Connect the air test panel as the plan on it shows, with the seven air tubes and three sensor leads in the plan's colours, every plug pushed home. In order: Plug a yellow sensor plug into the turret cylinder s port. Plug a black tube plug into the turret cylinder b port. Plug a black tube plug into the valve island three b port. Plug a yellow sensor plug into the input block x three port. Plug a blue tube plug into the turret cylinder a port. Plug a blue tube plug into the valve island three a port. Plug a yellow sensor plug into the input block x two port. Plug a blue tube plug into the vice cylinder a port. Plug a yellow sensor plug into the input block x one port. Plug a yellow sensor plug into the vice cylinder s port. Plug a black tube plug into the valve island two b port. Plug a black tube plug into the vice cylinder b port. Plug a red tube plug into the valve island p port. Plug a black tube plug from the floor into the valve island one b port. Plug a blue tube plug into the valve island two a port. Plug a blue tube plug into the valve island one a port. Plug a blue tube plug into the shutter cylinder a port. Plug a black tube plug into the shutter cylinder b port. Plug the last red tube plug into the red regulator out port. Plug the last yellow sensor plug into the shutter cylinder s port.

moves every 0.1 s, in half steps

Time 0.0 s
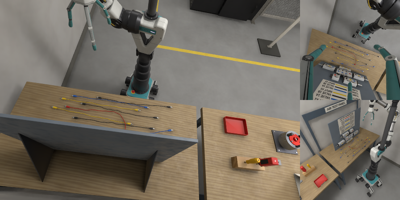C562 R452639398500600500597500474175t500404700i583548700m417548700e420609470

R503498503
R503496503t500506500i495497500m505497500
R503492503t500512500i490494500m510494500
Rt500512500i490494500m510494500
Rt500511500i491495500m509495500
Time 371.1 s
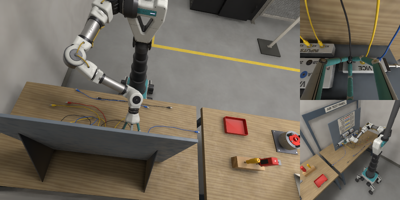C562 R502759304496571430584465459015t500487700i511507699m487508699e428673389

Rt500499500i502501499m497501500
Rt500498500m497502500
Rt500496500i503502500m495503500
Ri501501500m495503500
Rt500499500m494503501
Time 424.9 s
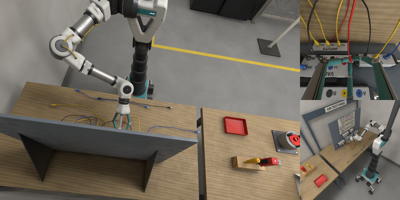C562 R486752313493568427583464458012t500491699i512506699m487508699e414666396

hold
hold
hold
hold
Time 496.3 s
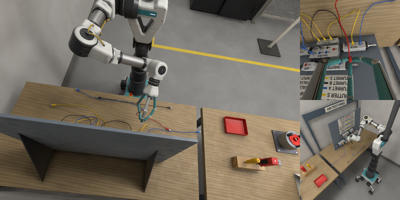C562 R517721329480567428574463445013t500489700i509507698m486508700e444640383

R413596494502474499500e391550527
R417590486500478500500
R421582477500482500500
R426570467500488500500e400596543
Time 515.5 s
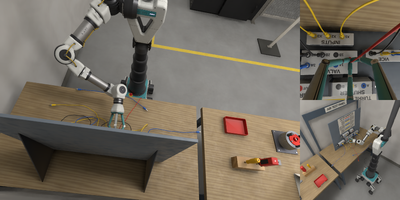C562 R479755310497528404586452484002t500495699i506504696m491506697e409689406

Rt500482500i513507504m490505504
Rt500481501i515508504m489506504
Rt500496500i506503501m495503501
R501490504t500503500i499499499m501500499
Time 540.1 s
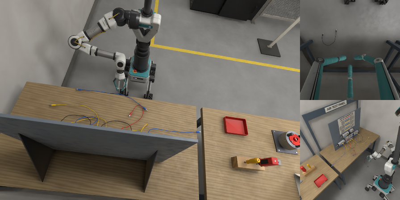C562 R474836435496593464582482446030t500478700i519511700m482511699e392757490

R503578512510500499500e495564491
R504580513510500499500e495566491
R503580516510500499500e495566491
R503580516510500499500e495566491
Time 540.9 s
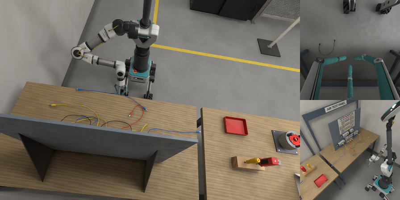C562 R475866441498597476582488444030t500478700i519511700m482511699e391780486

R504578520512500499500e495566491
R504576522512500499500e495566491
R504570520510500499500e495564489
R503560518508500500500e493562490
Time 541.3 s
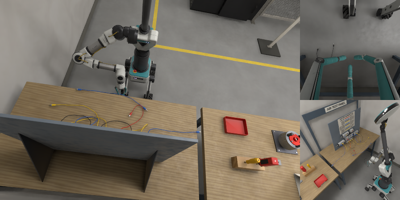C562 R475880445499599483582491443030t500478700i519511700m482511699e391792484

R503548516506500500500e493550491
R503534512506500498500e494534495
R502518508
R502508506
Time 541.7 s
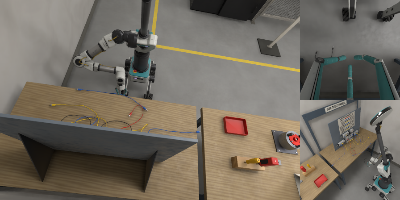C562 R475887447499599487582493443030t500478700i519511700m482511699e390799483

hold
hold
R503508503e502522514
R504522505502500501500e507568538
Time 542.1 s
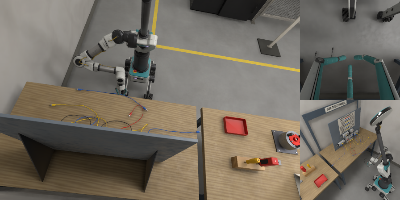C562 R475887447500599487582493443030t500478700i519511700m482511699e390800483

R502540506e513610559
R499550504e517630568
R502544499498500501500e535650592
R501528496e554646609
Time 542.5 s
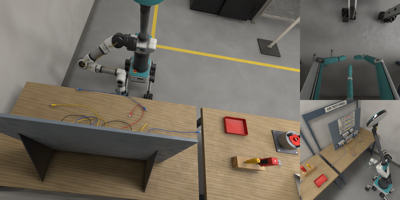C562 R476895448500599488582493443030t500478700i519511700m482511699e393821494

R497510497e552606595
R496500499497502503500
hold
hold
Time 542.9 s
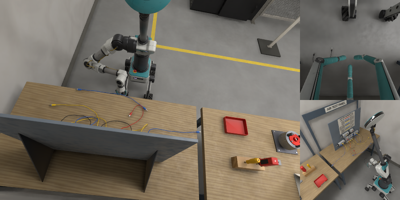C562 R475896447499599487581493442030t500478700i519511700m482511699e400834506

hold
hold
R491512498498502501500
R477530494496504499500
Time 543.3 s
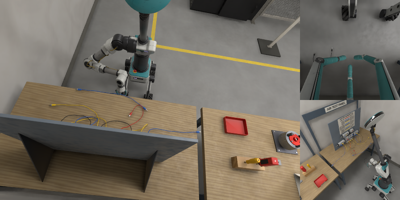C562 R475897447499599487581493442030t500478700i519511700m482511699e400835506

R459556487492508500500
R445578483488512501500
R436592479486514502500
R429598479485514504500
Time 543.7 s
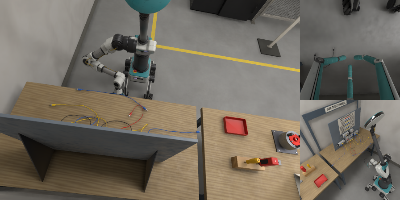C562 R466909444497598482577490438030t500478700i519511700m482511699e396831513

R429600477485516504500
R427602477485516504500
R429602477484514502500
R429602477486514502500e505504517
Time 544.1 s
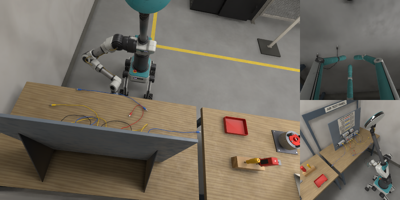C562 R455924440493597475572487432030t500478700i519511700m482511699e396830518

R428600475487512504500e510512507
R428600475490510503500
R429600477492506502500
R428600475
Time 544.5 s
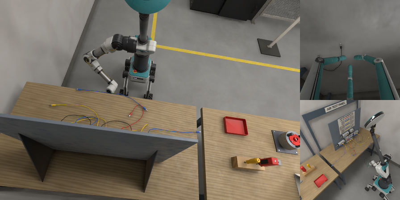C562 R441945434490594469568483428030t500478700i519511700m482511699e398832519

R428600475
R430598474
R438586478
R446572480
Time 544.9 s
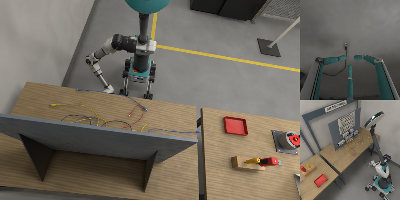C562 R429962430490594468567483428030t500478700i519511700m482511699e402837516

R461552486
R475534493
R486516496
R493506498
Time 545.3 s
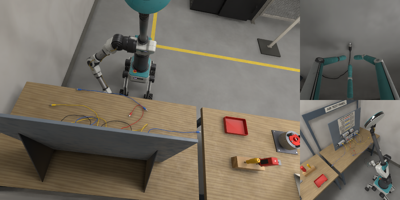C562 R423970428490594468567483428030t500478700i519511700m482511699e405840514

hold
hold
hold
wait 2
R502512501
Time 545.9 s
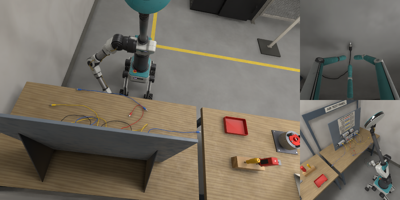C562 R423970428490594468567483428030t500478700i519511700m482511699e406840514

R502528501
R505550503500502500500
R504562505
R506564505e554538478
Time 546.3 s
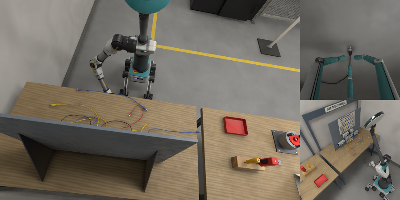C562 R424979428490594468567483428030t500478700i519511700m482511699e411844513

R503558503499500502500e550534477
R502544501
R502530501
R500514500
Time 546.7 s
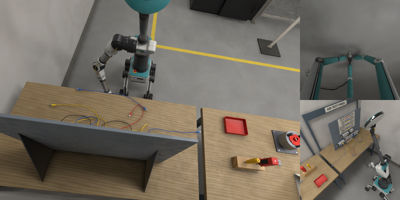C562 R424987428489594467567483428030t500478699i519511699m482511699e418849510

hold
hold
hold
Rt500514498i483489494m493504500
hold
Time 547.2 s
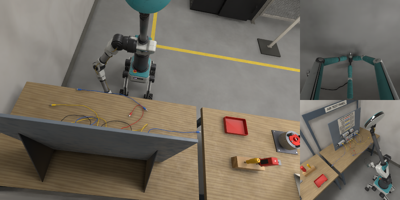C562 R424987429488594468567484428021t500486698i509506696m478513700e418849510

hold
Ri494493497
Rt500506499i496493497
Ri497493498
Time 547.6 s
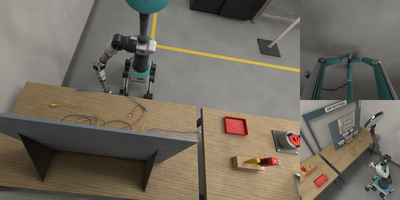C562 R424987429488594468567483428022t500486699i507507696m475515699e419849510

hold
Ri498493498
Ri498493498
Ri498493498
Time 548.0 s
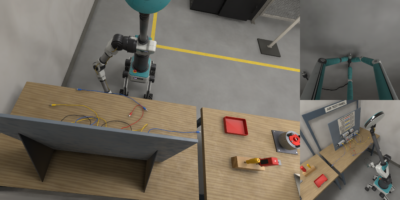C562 R424987429488594468567484428022t500486699i507506696m475515699e418849510

hold
Rt500507498i498493498
hold
hold
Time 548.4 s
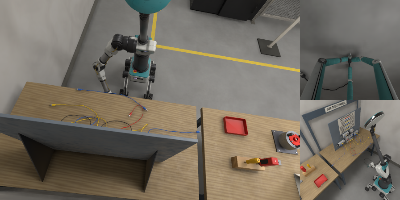C562 R424987429488594468567484428022t500487698i508506696m475515699e419849510

hold
Rt500506499
hold
Ri498493499
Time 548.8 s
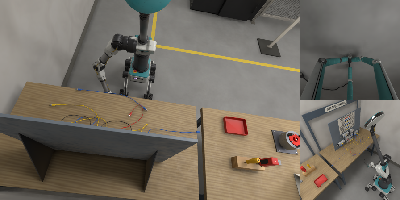C562 R424987429488594468567483428022t500487699i509506696m475515699e419849510

hold
hold
R501480498
R503460497i497493498
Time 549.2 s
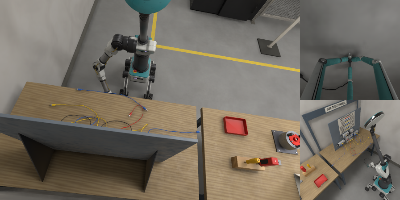C562 R424986428489594468567483428023t500487699i510506697m475515699e418849510

R502434499t500507498
R509416502t500509498i495493497
R518402505i494495497
R533394507t500508499i493494497
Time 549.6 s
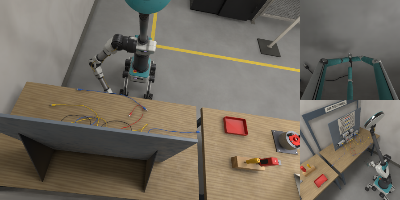C562 R426972428489594467567483428021t500491699i510506697m475515699e409843514

R548388509
R559384510t500507498e456460515
R567382514
R568382514
